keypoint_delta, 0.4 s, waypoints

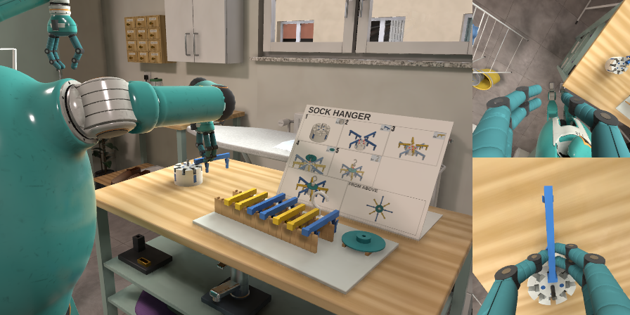R -103 378 1281, 7 100 -6, 57 -9 -82, 4, tips 0 -11 145, 12 10 146, -12 10 146. L -540 66 1269, 0 100 0, 99 0 -16, 30, tips 0 24 146, 12 -23 147, -12 -23 147. Base. Camera 453, 0 28 96, 100 0 0

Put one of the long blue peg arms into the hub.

R500516500503499496498500503t500523488i500481491m500482491 L500500500495500501504500499t500500500i500500500m500500500 B500500500
